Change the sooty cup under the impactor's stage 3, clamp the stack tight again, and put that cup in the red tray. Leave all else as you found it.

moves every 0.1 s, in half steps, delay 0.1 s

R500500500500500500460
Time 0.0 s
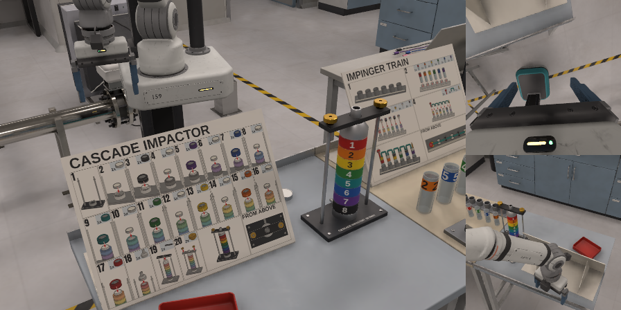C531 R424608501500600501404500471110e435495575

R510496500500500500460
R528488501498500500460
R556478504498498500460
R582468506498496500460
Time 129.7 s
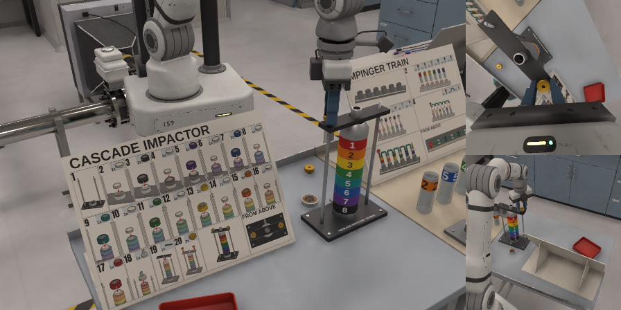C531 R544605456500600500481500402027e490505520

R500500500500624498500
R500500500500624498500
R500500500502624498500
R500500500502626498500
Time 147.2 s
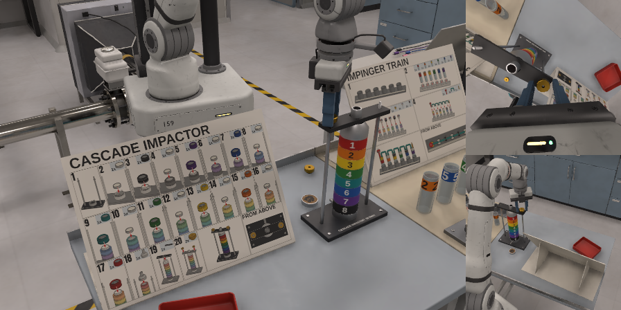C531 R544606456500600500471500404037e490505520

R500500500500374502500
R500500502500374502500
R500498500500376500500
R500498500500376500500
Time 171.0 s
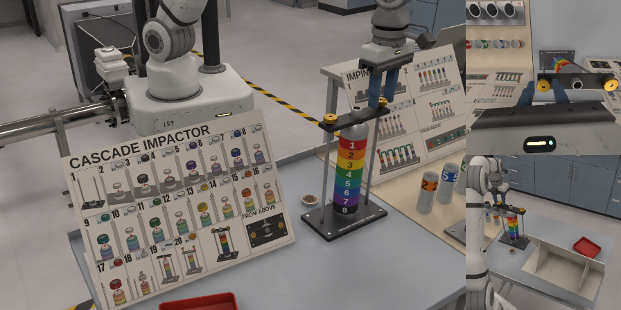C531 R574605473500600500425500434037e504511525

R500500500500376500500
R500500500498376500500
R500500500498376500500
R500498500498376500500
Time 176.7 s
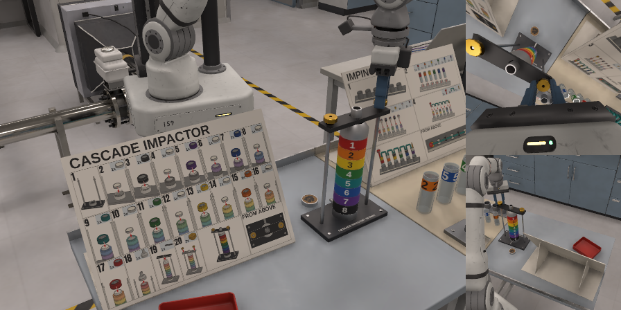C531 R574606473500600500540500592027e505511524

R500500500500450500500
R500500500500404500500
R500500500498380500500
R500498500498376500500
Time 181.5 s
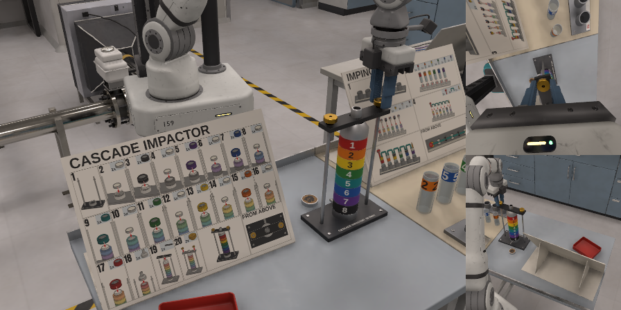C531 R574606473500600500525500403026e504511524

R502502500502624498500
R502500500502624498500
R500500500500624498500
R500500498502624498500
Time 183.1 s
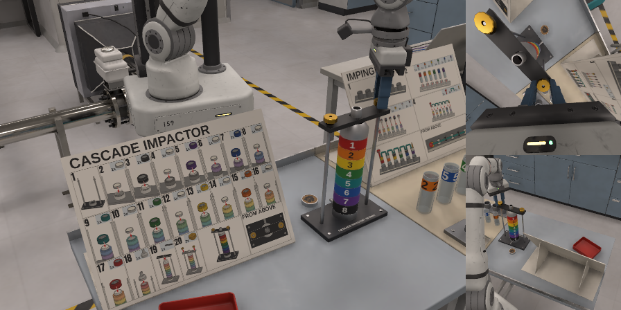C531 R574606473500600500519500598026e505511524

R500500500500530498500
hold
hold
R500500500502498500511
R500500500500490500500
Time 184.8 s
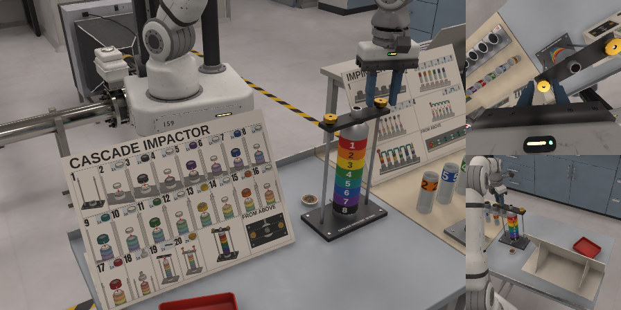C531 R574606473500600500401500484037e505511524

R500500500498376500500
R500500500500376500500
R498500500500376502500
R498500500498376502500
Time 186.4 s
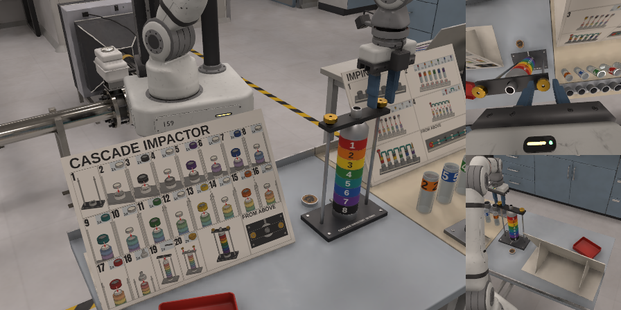C531 R574606473500600500584500555037e505511524

hold
R500500500
R500498500500502500463
hold
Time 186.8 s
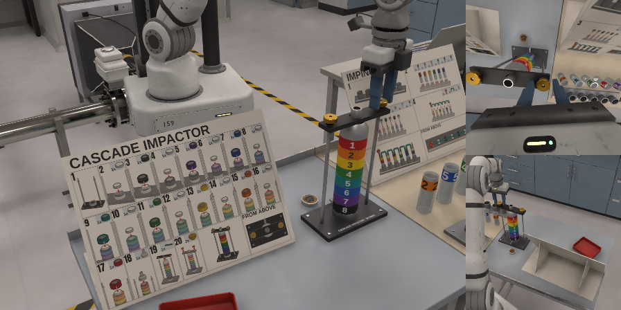C531 R574606473500600500575500566037e505511524

R500500500500500500500
hold
hold
hold
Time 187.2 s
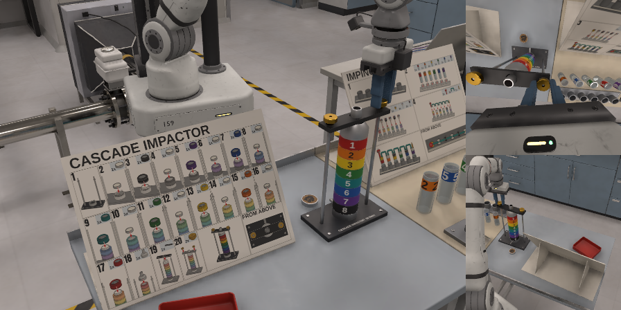C531 R574606473500600500576500565026e505511524

R500500502500508500500
R500500502500550500500
R500502502500596500500
R500502502502618498500
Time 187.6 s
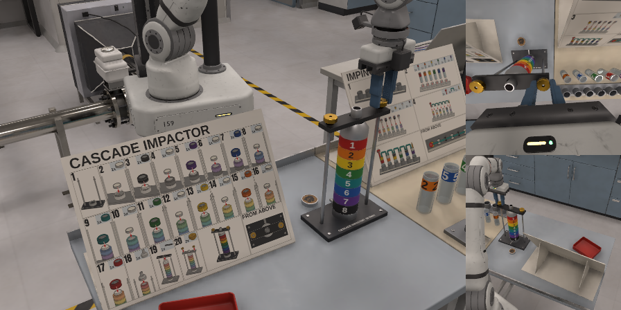C531 R574606473500600500589500546026e505511524

R500502502502624498500
R500502502502626498500
R502502502502626498500
R502502502502624498500
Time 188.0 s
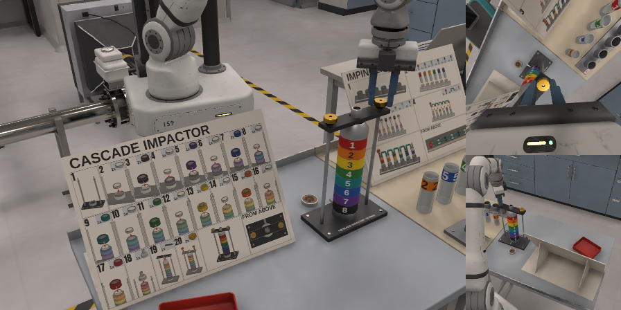C531 R574606473500600500592500460026e505511524

R502502500502624498500
R502502500500626498500
R502502500500626498500
R502502500500624498500
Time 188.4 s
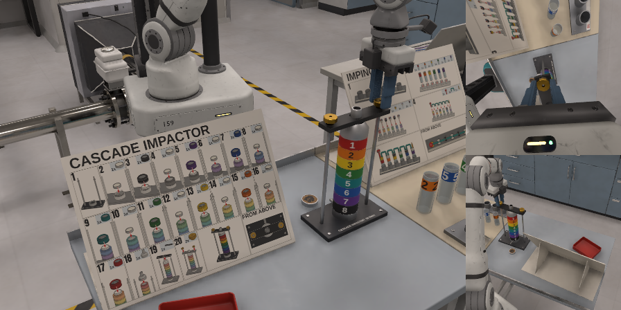C531 R573606473500600500526500403026e505511524

R502502500500624498500
R502502498502624498500
R502502498502626498500
R502502498500626498500
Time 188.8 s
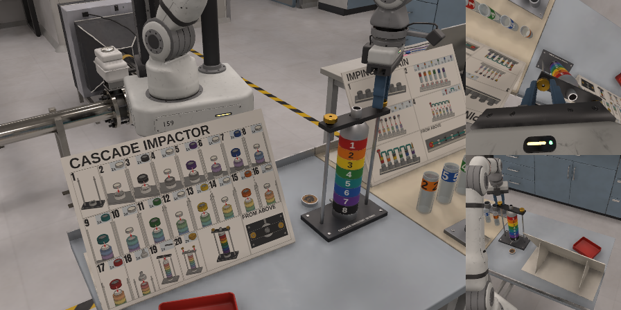C531 R573606473499600500441500419026e505511524

R502502498500624498500
R502502498500624498500
R502502498500626498500
R501502496500626498500
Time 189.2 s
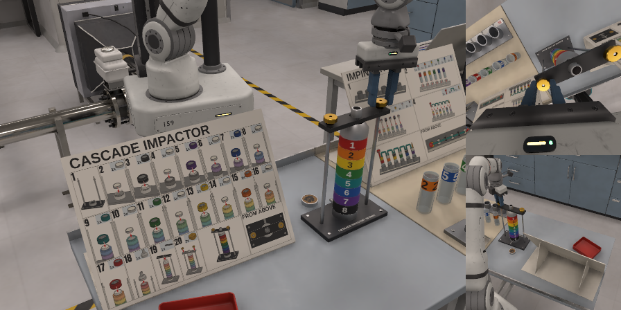C531 R574606473499600500401499485026e505511525

R500502498500624498500
R500502498501624496500
R500502498500624498500
R498502498500626498500
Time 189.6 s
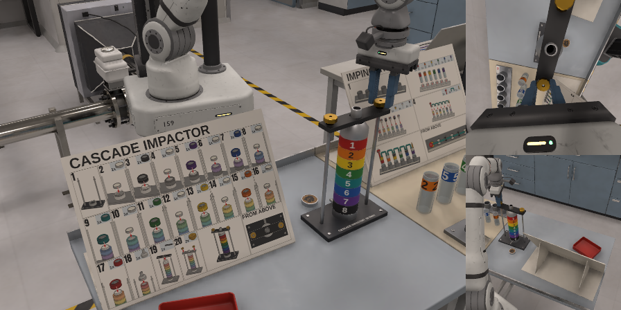C531 R574606473499600500427499568026e505511524

R498502498500626498500
R498502498500624500500
R498502500500616500500
R498502500500574500500
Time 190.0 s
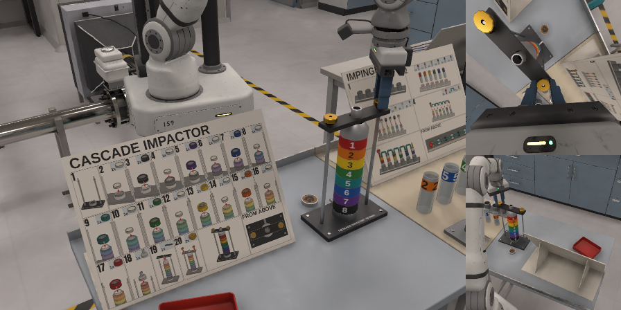C531 R574606473500600500508500600026e505511524

R498502500500530500500
hold
hold
R498502500500498500511
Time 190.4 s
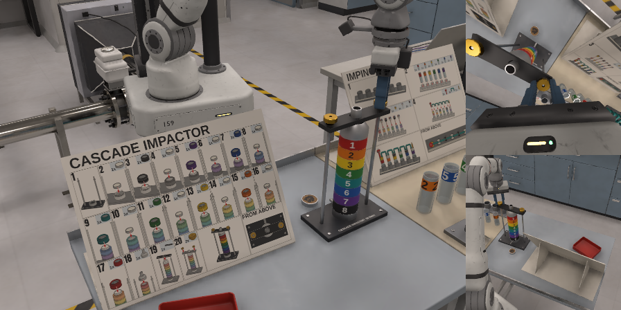C531 R574606473500600500541500591026e505511524

R498502500500490500500
R498502500500448500500
R498502500500404500500
R498502500500378500500
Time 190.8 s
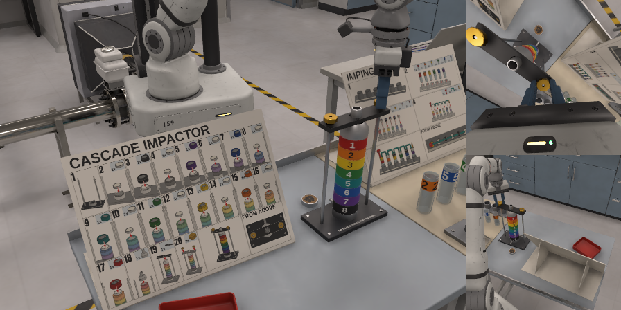C531 R574606473500600500527500596026e505511524

R498500500498374500500
R500498500498374500500
R500498500498374502500
R500500500500376502500
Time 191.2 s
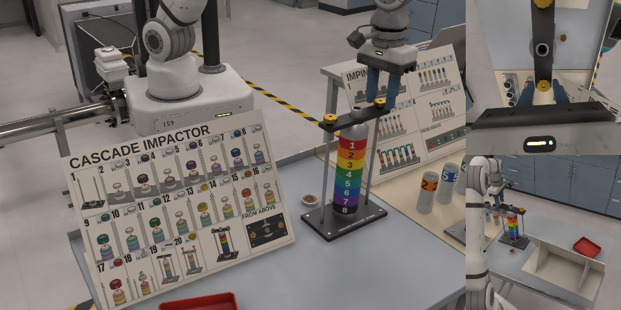C531 R574606473500600500434500575037e504511524

R500500500500376502500
R500500500500376500500
R500498500498376500500
R500500500498376500500
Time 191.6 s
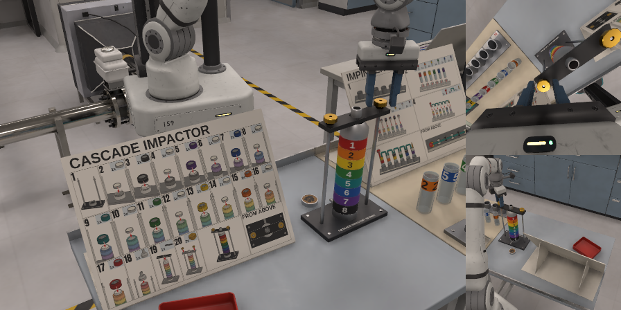C531 R574606473500600500400500507037e505511524

R500500502500376500500
R500500502500376502500
R500498500498376502500
R500500500498376500500
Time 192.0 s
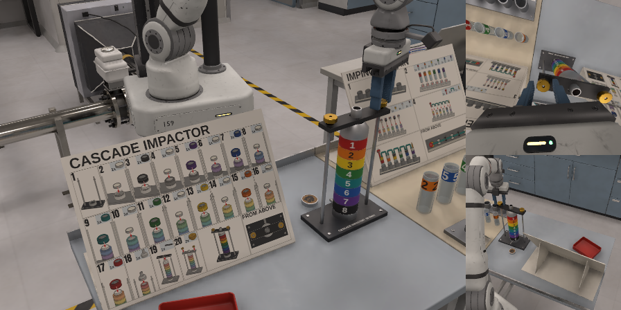C531 R574606473500600500432500426037e505511524

R500500500500376500500
R500500500500376502500
R500500500498374502500
R500500500498374500500
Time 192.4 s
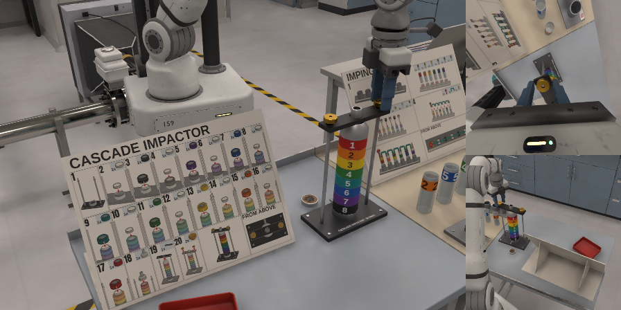C531 R574606473500600500526500404037e505511524

R498498500500376500500
R498498500500376500500
R500500500498376500500
R500500500498376500500
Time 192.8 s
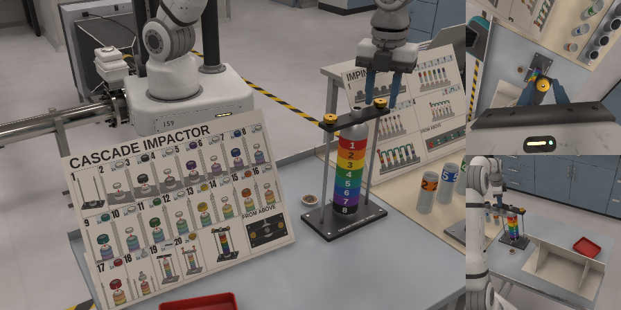C531 R574606473500600500587500451037e505511524

R500500500498376500500
R500500500500376502500
R500500500500384502500
R500500500500426500500
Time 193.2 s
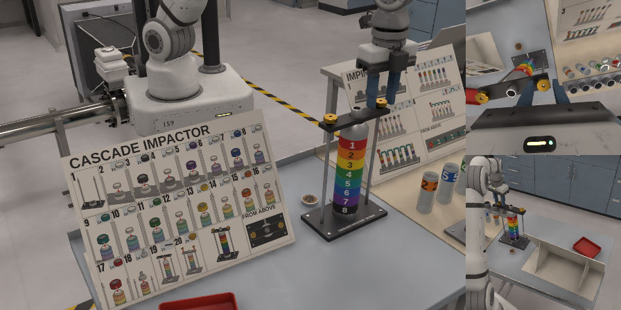C531 R574606473500600500593500537037e505511524

R500500500500472498500
hold
R500498500500500500500
hold
R500500502498500500463
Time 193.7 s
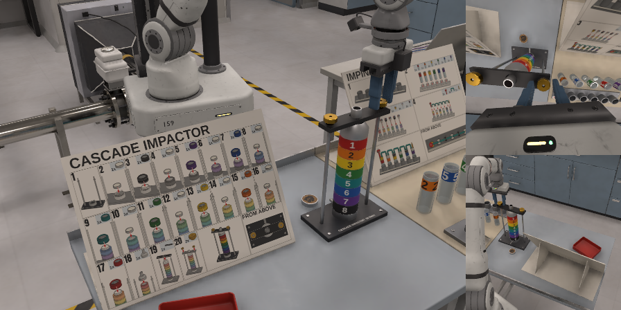C531 R574606473500600501576500565037e505511524

hold
R500500500500500500500
hold
hold
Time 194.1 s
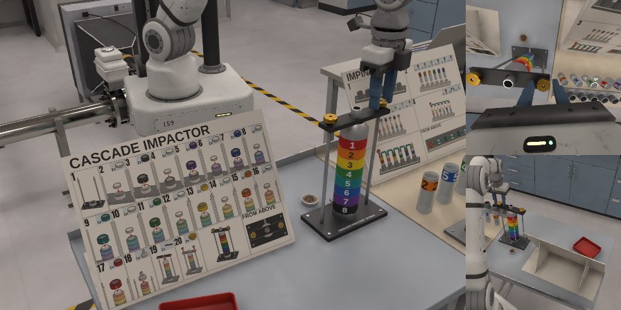C531 R574606473500600500576500565037e505511524

hold
hold
hold
R500498502500508500500
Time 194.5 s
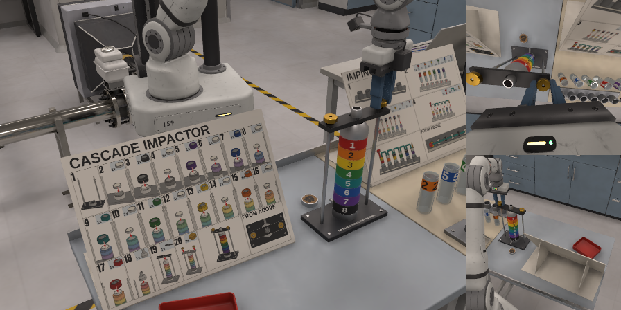C531 R574606473500600500576500565027e505511524

R500500502500550500500
R500500502500596500500
R500500502502618500500
R500500502502624498500
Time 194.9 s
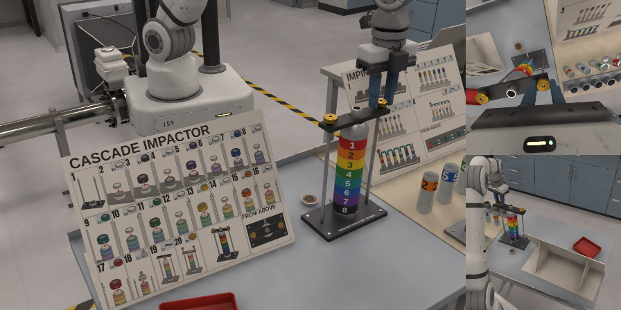C531 R574606473500600500593500536027e505511524

R500500502502624498500
R502500502502624498500
R502502502502624498500
R502502500500626498500
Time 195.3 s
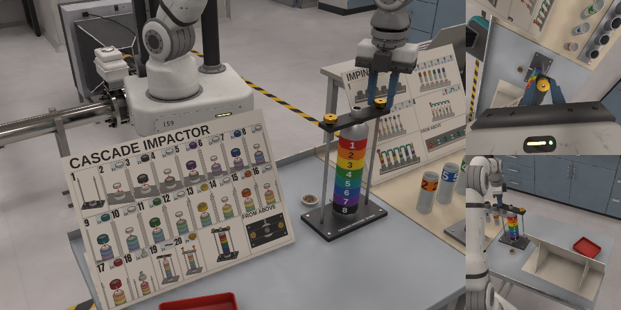C531 R574606473500600500581500441027e505511524

R502502500500626498500
R502502500500624498500
R502502500500624498500
R502500500500624498500
